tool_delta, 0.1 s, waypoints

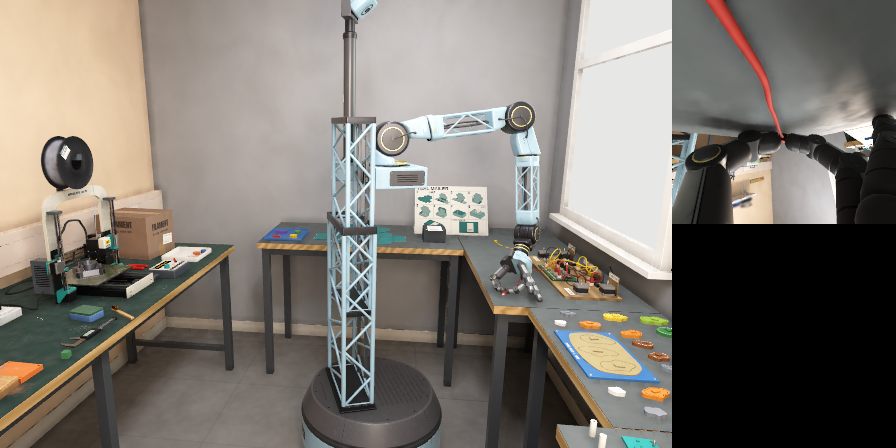R 642 622 1646, -47 68 -57, 68 -14 -72, 4, tips 0 -16 159, 30 116 164, 0 11 160, -30 107 170. Base. Camera 635, 0 21 98, 100 0 0

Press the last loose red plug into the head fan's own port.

R495501495501500499496t500518487i500494505m500472480r500495503 B501500500
